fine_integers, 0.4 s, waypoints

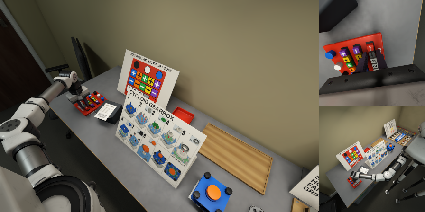R 516 591 44, 0 -1 -100, -100 0 0, 25. Base. Camera 336 -153 727, 53 42 -74, 64 -77 2
51601,59081,4382,22181,-22220,103,2536,0,0,0

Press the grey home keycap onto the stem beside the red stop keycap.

52142,59424,9047,22174,-22226,222,6036,-2,54,2
